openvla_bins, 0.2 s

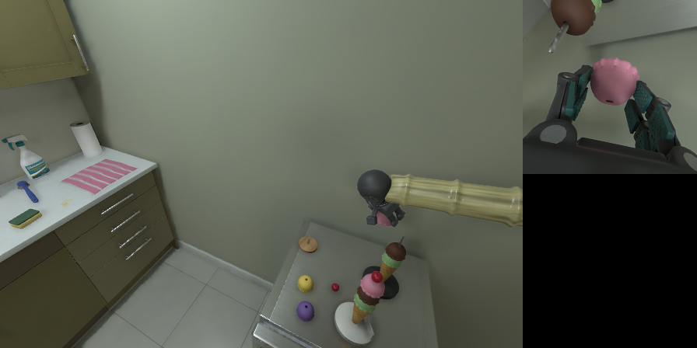R 435 135 780, 55 45 70, -51 -48 71, 59. Base. Camera 850, 0 -83 -56

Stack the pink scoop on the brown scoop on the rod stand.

140 128 96 129 132 131 127 128 128 128
